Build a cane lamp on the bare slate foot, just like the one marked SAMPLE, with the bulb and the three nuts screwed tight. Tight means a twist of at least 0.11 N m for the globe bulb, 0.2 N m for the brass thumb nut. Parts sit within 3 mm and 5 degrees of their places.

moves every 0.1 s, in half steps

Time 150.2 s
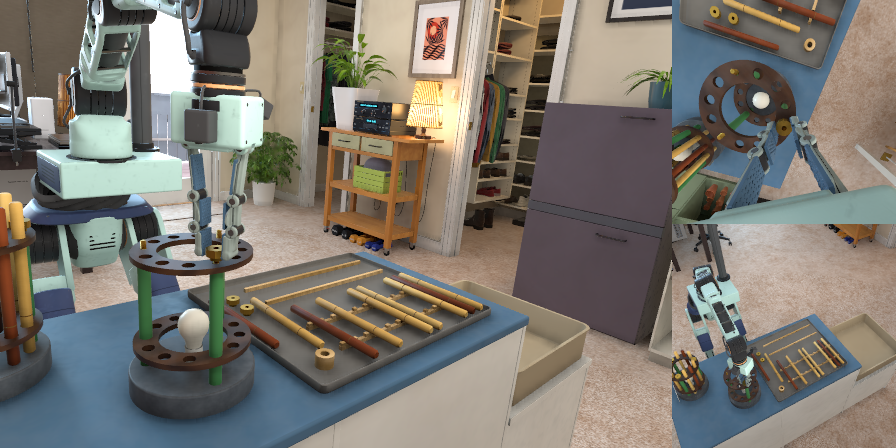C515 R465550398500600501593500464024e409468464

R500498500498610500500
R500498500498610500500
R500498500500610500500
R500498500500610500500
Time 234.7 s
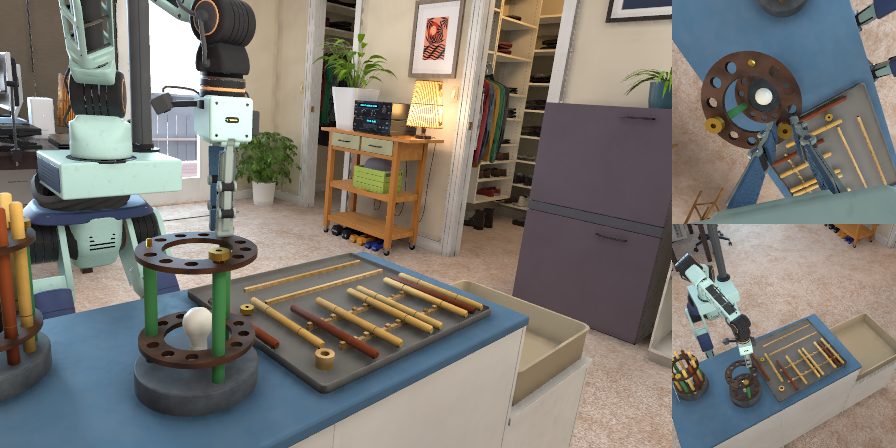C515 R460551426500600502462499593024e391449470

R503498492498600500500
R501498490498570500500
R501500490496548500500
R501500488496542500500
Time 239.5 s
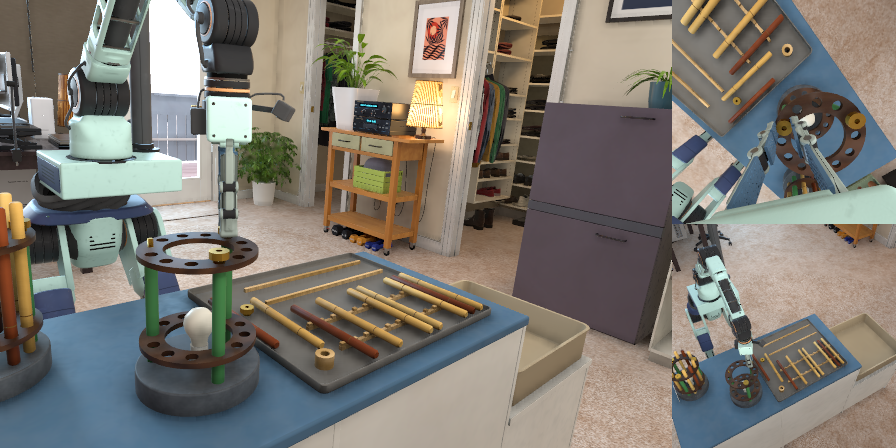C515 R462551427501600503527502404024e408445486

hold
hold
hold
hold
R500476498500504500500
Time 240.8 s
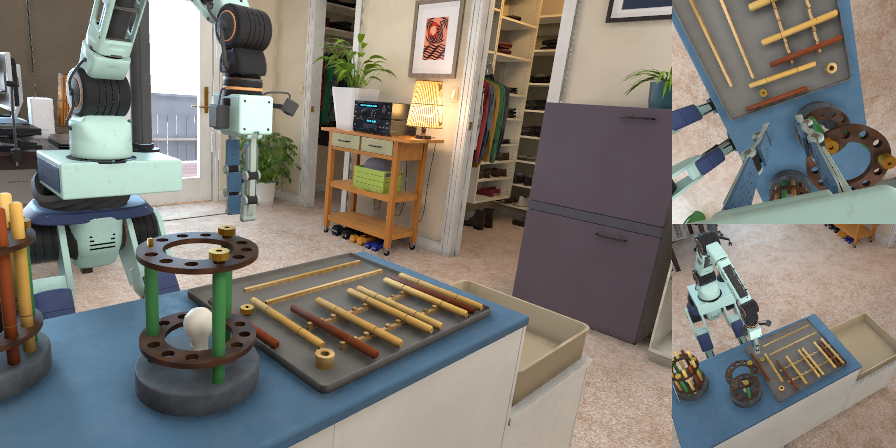C515 R463553452500600500566500425039e404435498

R505594580500458500500
R502600566498466500500
R502606552500472500500
R501610536500480500500e544542472
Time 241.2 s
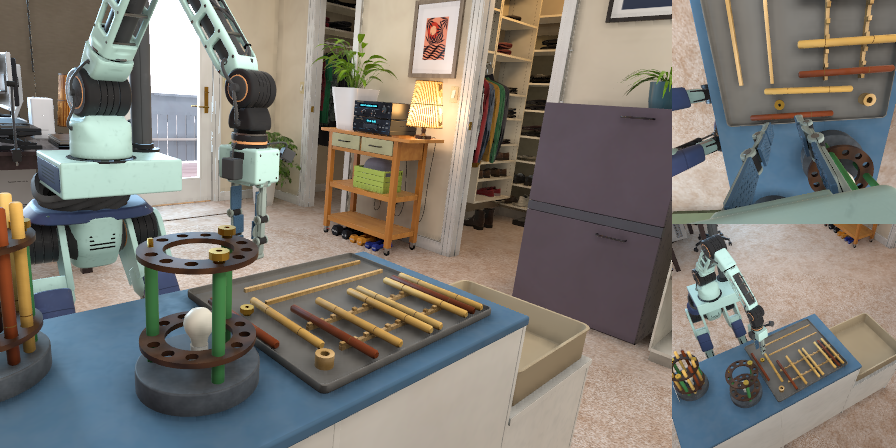C515 R463575466500600500583500444039e410439497

R502604520500488500500
R501582510
R500554504
R500524500
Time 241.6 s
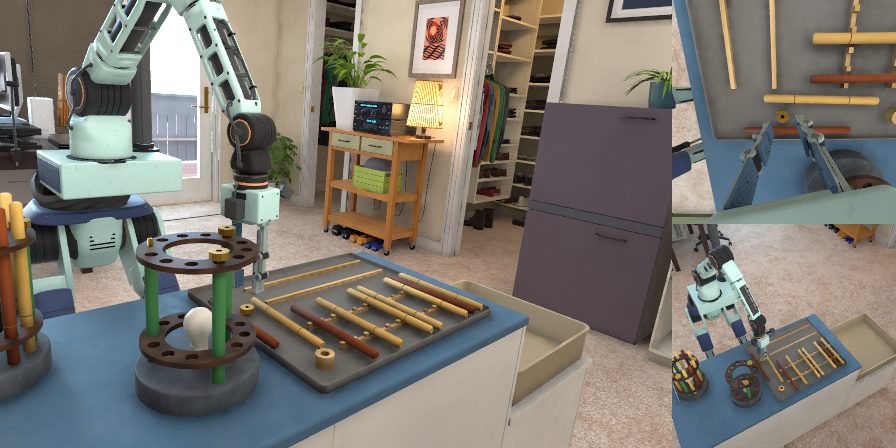C515 R463591468500600500585500447039e418448492

hold
R500500500
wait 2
R500512500
R500524500
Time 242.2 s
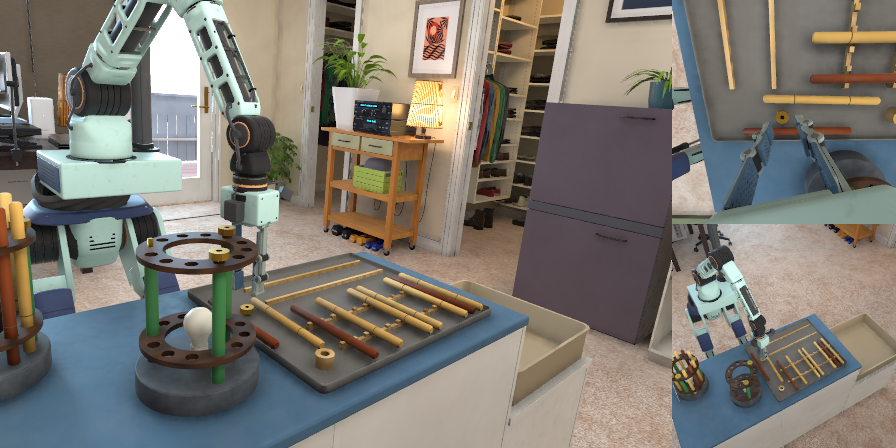C515 R463592468500600500584500446039e419449492

R500534500
R500536500
R500534500
R500526500
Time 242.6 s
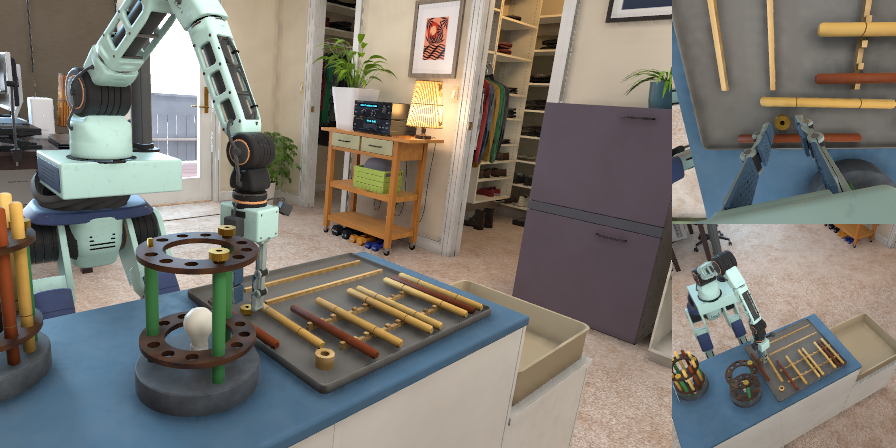C515 R463599468500600500584500446039e423454490

R500516500
R500506500
hold
R500500500500500500461
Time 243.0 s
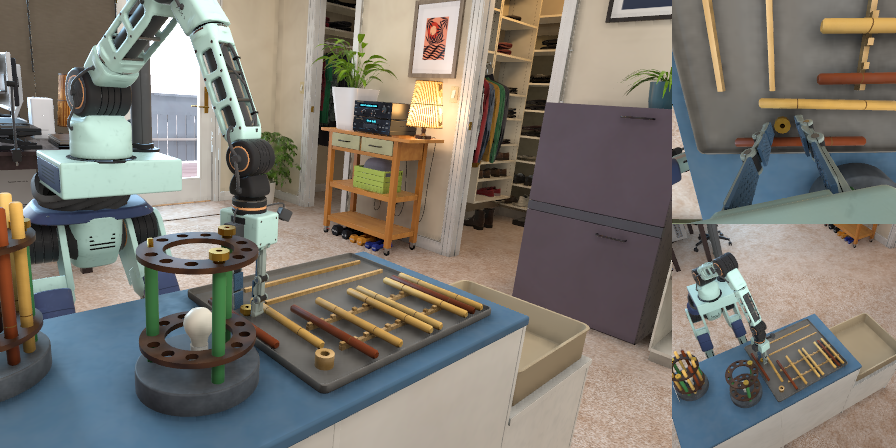C515 R463602468500600500584500446039e424456489

hold
hold
hold
hold
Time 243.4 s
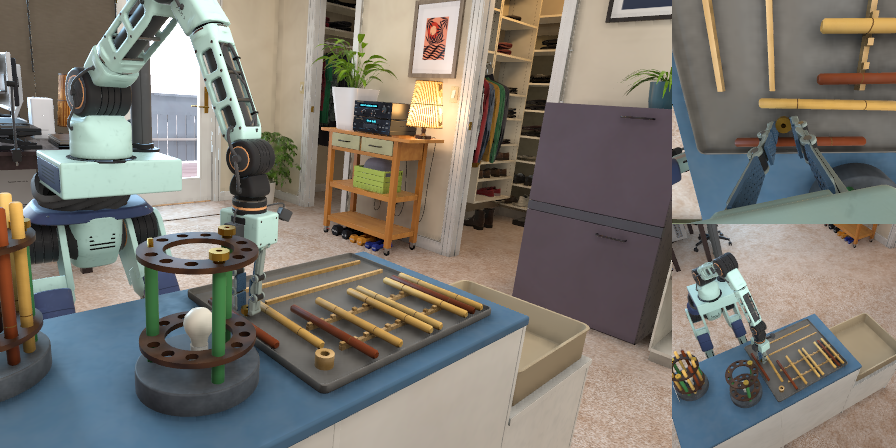C515 R463602468500600500584500446024e424456489

hold
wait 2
R500480500
R500456500
R498424496500498500500
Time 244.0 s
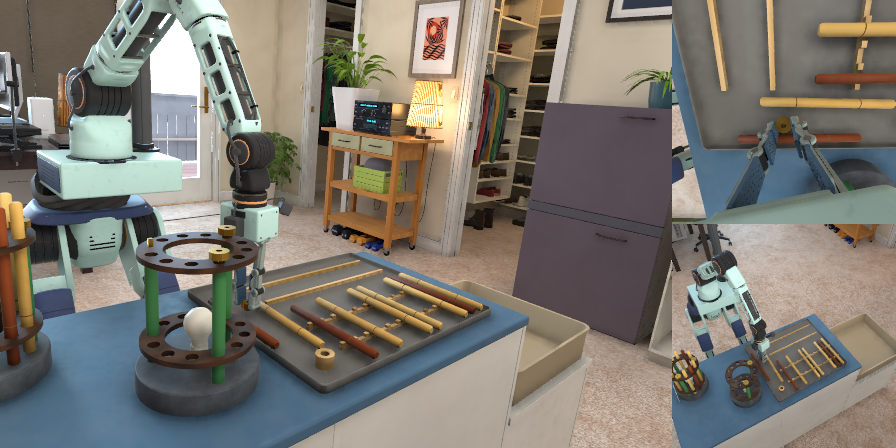C515 R463599468500600500584500446024e422452490

R495398490500494500500
R490386481500488500500e435440516
R487382469500480502500
R484388453502472502500
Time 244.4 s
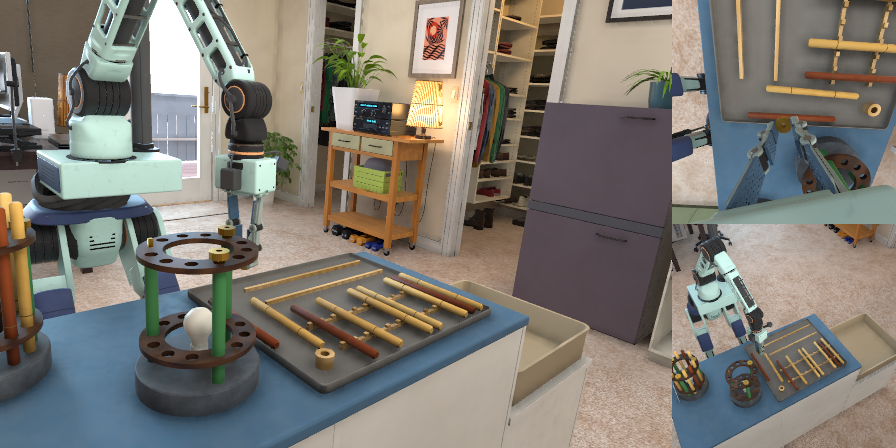C515 R461574463501600499589499454024e408439495

R479394440502464500500
R474406426500456500500
R469414416500450500500
R466428407500444502500
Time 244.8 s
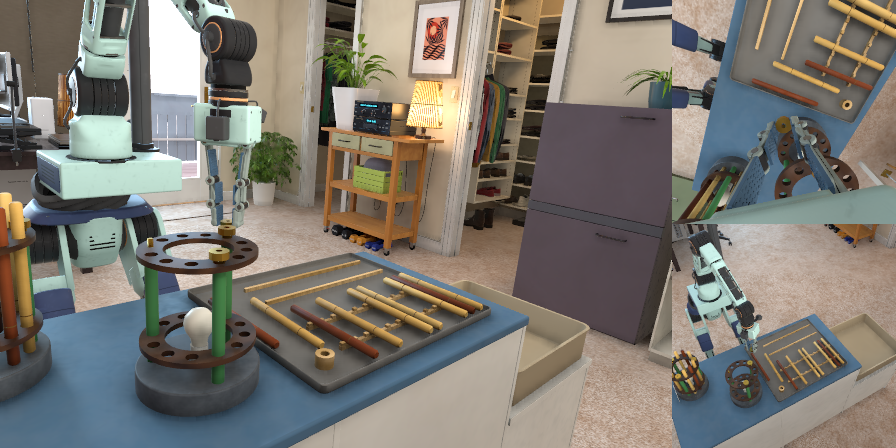C515 R456552448501600500599499485024e396434493

R463440401500442500500
R463448399500440500500
R463448399500438500500
R463450401498438500500
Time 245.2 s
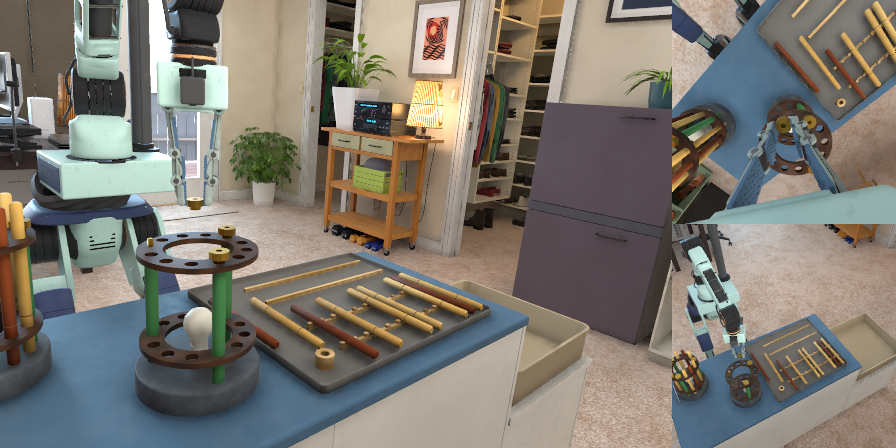C515 R449541429501600501597499524024e390437484

R466460403498442500500
R468494412498448500500
R476532428500456500500e489544445
R486550459500474500500e493534460
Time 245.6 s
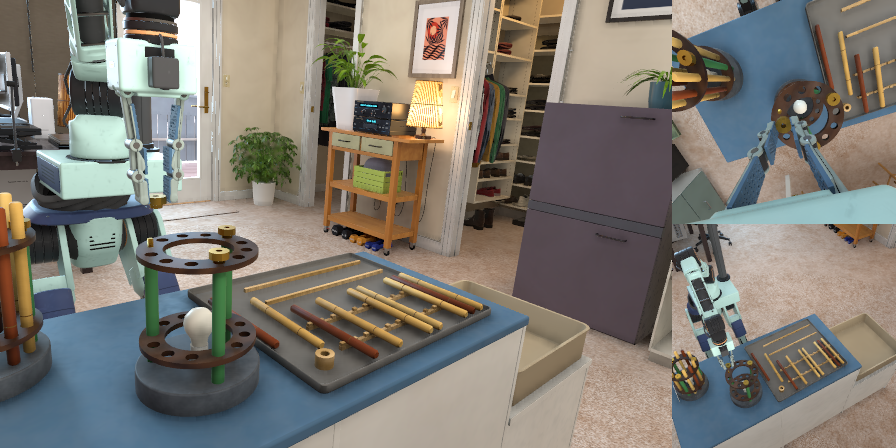C515 R441538407501600502576498564024e388445473

R495546486498490500500
R500526500
hold
R500500500
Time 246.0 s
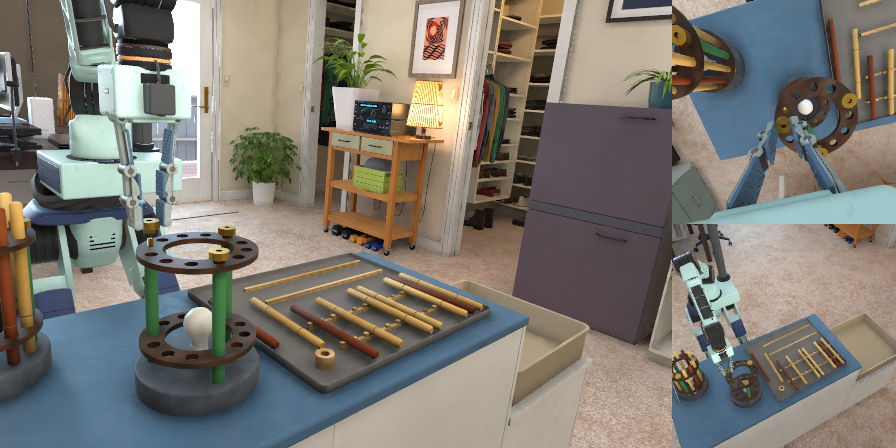C515 R441544405501600501573499568024e388447470

hold
hold
R497502506504500504500
R495504514509500509500
R495510514509500511500
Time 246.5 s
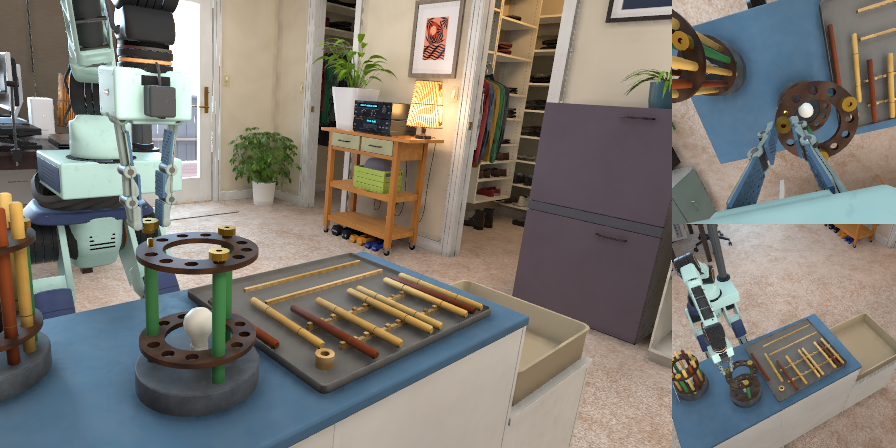C515 R440544406498600504574499568024e389448470

R497512512507500509500
R499508508504500506500
hold
hold
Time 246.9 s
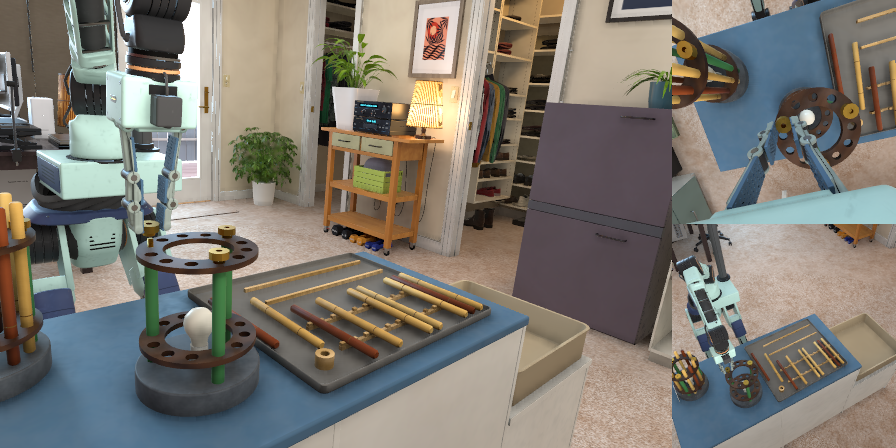C515 R440546408493599507574500568024e391451469

hold
R500502500
R500506500
R500510500
R500510502
